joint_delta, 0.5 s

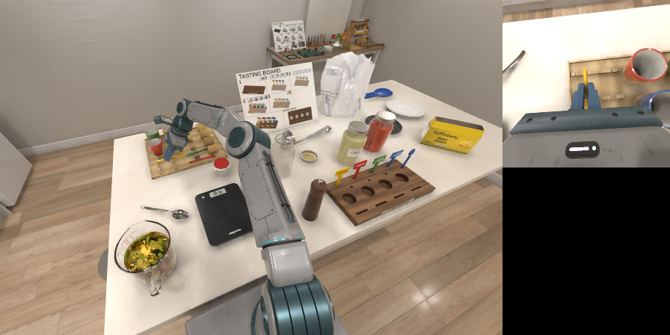R joints 14 69 49 48 -10 69 -80, 750 163 58, -2 57 -82, 100 1 -2, 7. Torso joints 538. Base. Head -24 44. Camera -1 117 643, 66 -29 -69, -41 -91 0

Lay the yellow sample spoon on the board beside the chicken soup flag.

R670373523721597449685493 B500500500
